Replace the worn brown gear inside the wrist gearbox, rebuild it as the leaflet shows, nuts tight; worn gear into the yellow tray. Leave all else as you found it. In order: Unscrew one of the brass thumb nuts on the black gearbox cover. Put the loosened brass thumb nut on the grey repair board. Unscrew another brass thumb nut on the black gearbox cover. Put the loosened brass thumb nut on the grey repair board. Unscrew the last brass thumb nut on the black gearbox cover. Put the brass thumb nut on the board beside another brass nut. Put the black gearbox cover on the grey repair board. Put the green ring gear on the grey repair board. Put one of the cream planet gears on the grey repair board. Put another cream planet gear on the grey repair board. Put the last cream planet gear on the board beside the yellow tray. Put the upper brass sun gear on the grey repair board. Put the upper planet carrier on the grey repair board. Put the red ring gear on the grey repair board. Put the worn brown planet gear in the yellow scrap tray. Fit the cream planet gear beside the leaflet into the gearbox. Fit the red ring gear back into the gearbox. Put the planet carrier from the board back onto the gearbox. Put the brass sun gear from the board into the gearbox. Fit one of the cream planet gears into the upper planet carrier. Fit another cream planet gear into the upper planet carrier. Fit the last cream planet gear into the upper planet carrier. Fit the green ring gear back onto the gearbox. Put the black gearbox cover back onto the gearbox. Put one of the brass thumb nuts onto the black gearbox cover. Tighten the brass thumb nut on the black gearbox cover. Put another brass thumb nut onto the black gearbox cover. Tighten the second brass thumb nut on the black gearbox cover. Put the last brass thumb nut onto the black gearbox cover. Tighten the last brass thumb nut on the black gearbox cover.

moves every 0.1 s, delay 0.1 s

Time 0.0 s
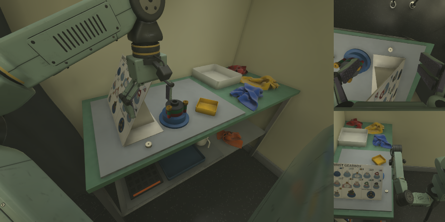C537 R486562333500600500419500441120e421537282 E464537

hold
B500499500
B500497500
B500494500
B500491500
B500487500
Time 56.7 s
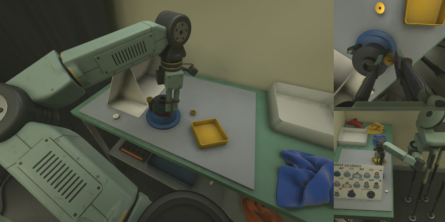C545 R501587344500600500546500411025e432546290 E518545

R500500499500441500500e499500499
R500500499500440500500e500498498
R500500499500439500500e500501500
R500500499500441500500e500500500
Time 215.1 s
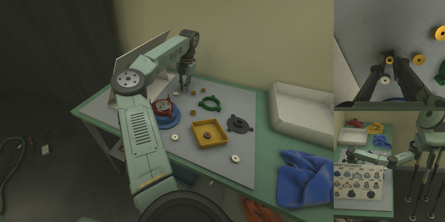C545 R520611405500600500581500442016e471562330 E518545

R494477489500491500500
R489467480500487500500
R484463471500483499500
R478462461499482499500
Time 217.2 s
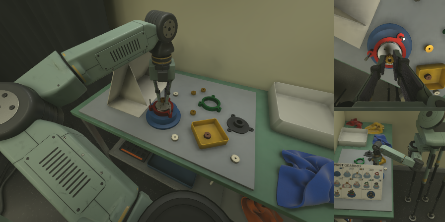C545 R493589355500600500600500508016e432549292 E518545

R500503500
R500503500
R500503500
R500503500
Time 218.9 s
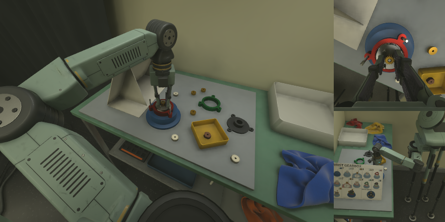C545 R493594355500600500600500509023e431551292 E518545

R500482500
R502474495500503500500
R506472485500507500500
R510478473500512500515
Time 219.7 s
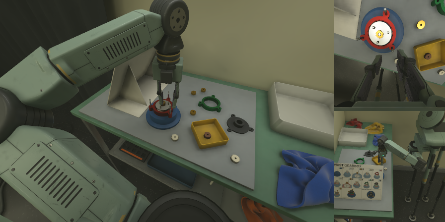C545 R500582337500600501598501480038e429548286 E518545

R513534467499515500500
R509536479499510499500
R504532491
R501522498
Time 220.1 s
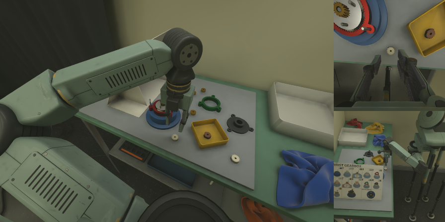C545 R505596325500600501592500462038e426555286 E518545

R500510500
hold
hold
hold
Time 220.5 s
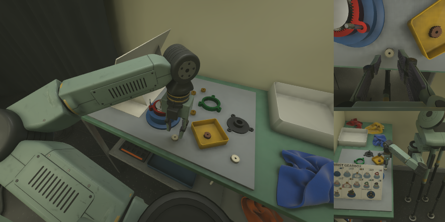C545 R505600324500600500592500462038e425557286 E518545

R500508500500501500500
R500517500500502500500
R500521500
R500519499
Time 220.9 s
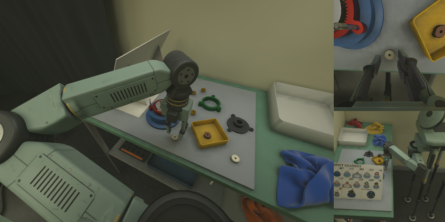C545 R505606324500600500592500460038e425560286 E518545

R500516499
R500511500
R500506500
hold
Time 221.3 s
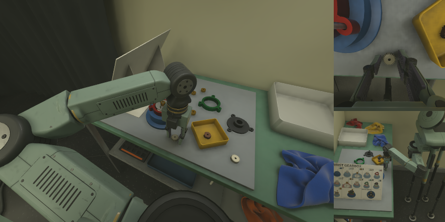C545 R505611324500600500592500460038e424562286 E518545

hold
R500500501500500500477
hold
R500500500
hold
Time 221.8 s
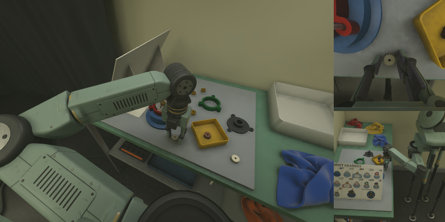C545 R505611324500600500592500460034e424562287 E518545

hold
hold
hold
hold
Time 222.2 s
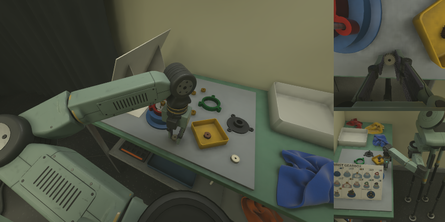C545 R505611324500600500592500460024e424562286 E518545

hold
hold
R500485500
R499469501
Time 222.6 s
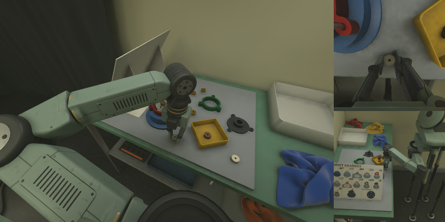C545 R505609324500600500592500460023e424561286 E518545

R496454506500503500500
R492447514500507501500
R485448527499511501500e510476502
R479454539499514500500e511479504
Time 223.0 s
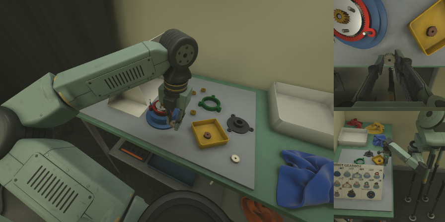C545 R503590329500600501589500454023e426555286 E518545

R476473544500515500500e508492509
R476491544501515500500e506493506
R482508534501512501500e503498504
R488518521501509501500e499507504
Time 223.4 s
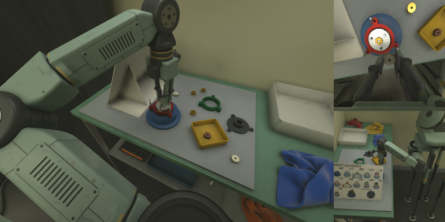C545 R492582348500600499576499435023e430549289 E518545

R494521510
R498517503501502500500
R500510500
hold
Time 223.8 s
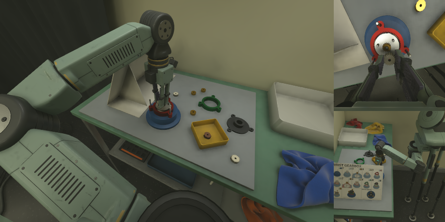C545 R491589350500600500573500431023e429553290 E518545

hold
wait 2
R500502500
R500503501
R500504501
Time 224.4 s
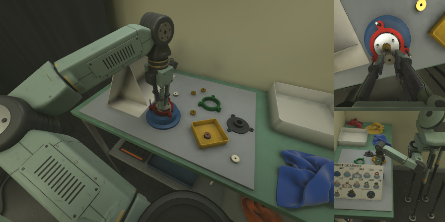C545 R491590350500600500573500432023e428553290 E518545

R500504500
R500503499
R500503500
R500504500
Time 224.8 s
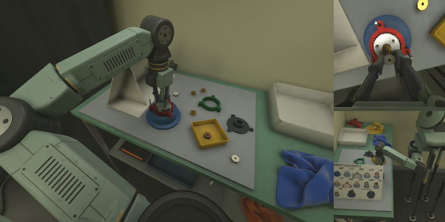C545 R491591350500600500573500432023e428554290 E518545

R500505500
R500505500
R500505500
R500505500
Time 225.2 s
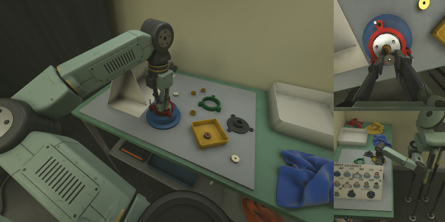C545 R491593350500600500573500432023e428555290 E518545

R500504500
hold
R500500500
hold
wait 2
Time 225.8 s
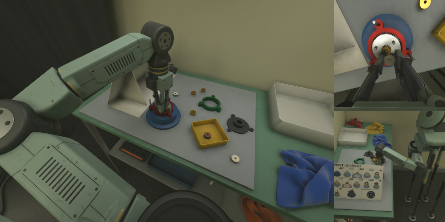C545 R491594350500600500573500432023e428555290 E518545

hold
hold
R500500500500500500510
R500500500500500500509
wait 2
R500498500
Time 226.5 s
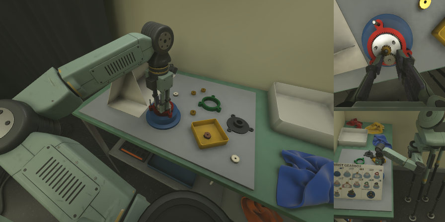C545 R491594350500600500573500432032e428555290 E518545

R500488500
R501479502
R505477511500501500500
R509479522500502500506
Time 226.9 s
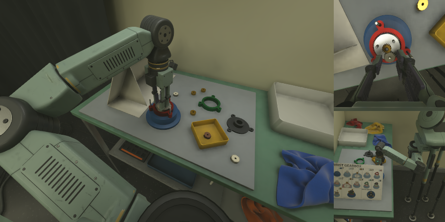C545 R491589351500600500573500432033e429553290 E518545

R515485535500503500500
R519490545500503500500
R520498548500503500500
R521505548
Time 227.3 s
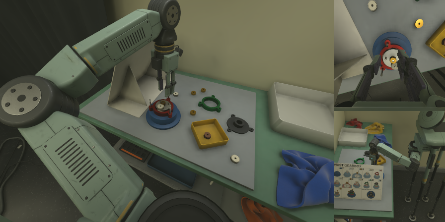C545 R498582367500600499570499429039e442549306 E518545

R520513547501503501500
R519521545501503500500
R516528538501503500500
R513532531502503500500
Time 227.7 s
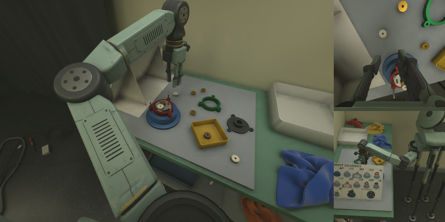C545 R505587384500600499567499426039e453551316 E518545

R509530521502502500500
R505525512501502500500
R501514505501501500500
hold
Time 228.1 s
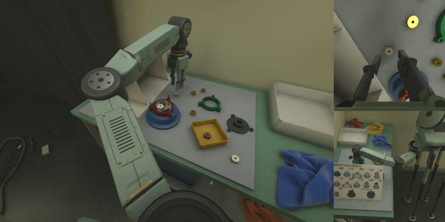C545 R509600394500600499564499423039e458558323 E518545

hold
hold
R501509499
R501517499500499500500
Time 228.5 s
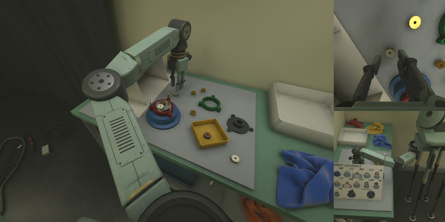C545 R509601395500600500565500424039e458559323 E518545

R500521499
R499520500
R499516500
R500511500
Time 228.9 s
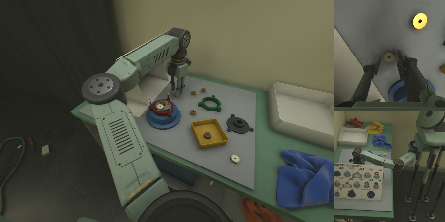C545 R509609394500600500565500424039e456563323 E518545

R501505500
hold
R500500500
R500500500500500500477
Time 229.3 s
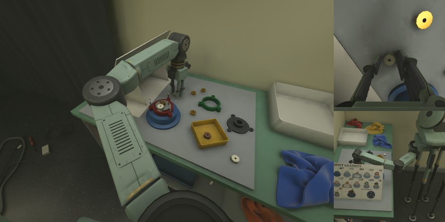C545 R510611394500600500565500424039e456563323 E518545

hold
hold
hold
hold
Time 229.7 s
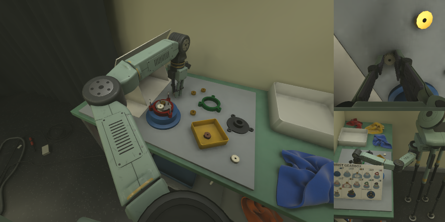C545 R510611394500600500565500424024e456563323 E518545

hold
hold
hold
hold
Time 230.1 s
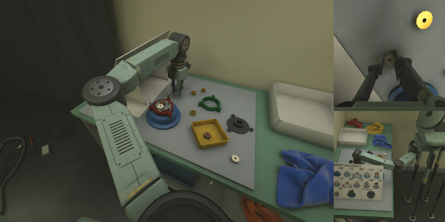C545 R510611394500600500565500424024e456563323 E518545

hold
R499487496500502500500
R497471490500504500500
R495457481500506500500
R492450472500508500500
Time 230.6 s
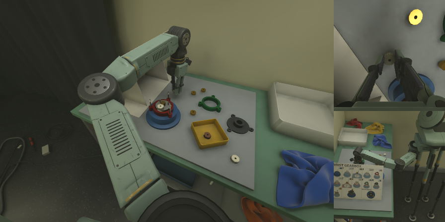C545 R508601390500600500561500421024e454558320 E518545

R489450463500508500500
R487455455499508500500
R487467452499508500500
R487481453499508500500
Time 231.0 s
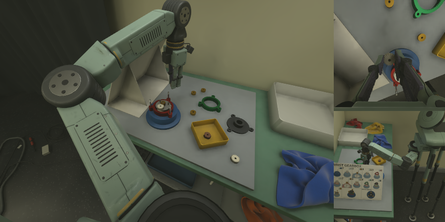C545 R504582372500600502551501414024e445549308 E518545

R489495459498509500500
R491505467498509500500
R494513478499507500500
R496517486499504500500
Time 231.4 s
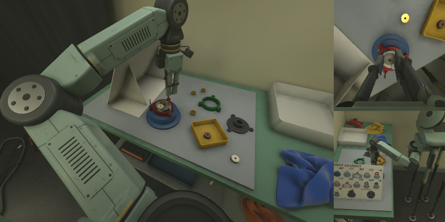C545 R500583358500600501540501408024e436551300 E518545

R498518493499502500500
R500516498e497504498
R500509500e499499498
Re500498499
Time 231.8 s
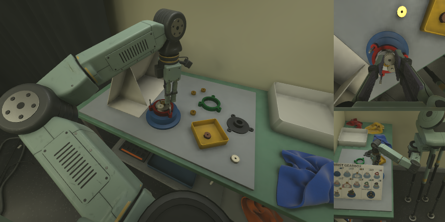C545 R499589356500600500539500408024e434553299 E518545

R500500500
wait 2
R500501500
R500502500
R500504501
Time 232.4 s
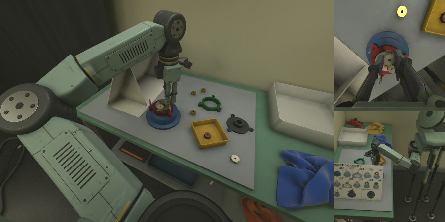C545 R499589356500600500539500408024e434553298 E518545

R500504501
R500503500
R500503500
R500504500
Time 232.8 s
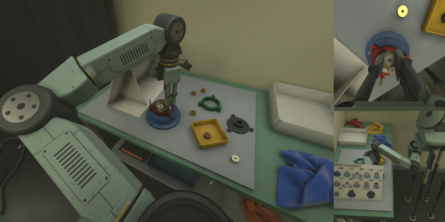C545 R499591356500600500539500408024e434554298 E518545

R500505500
R500505500
R500505500
R500505500
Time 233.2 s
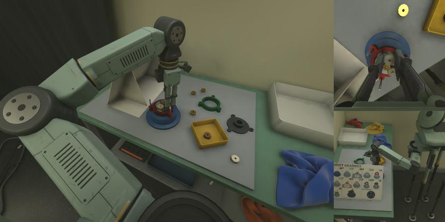C545 R499593356500600500539500408024e433555298 E518545

R500504500
hold
R500501500
hold
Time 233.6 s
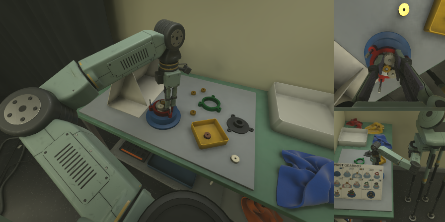C545 R499594356500600500539500408024e433555298 E518545

hold
R500501500500500500510
R500501500500500500508
hold
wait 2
